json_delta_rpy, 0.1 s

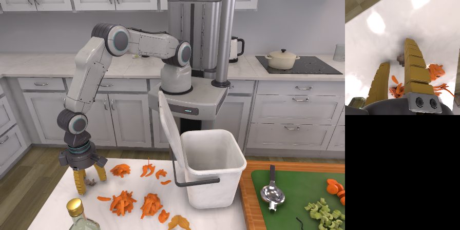R 543 -119 9, -1 0 -100, -98 -18 1, 66. Camera 945 373 599, -79 -35 -51, -40 92 -2

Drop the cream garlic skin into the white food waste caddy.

{"arm": {"position": {"x": -0.4, "y": -0.1, "z": -0.5}, "grip": 0.26}}
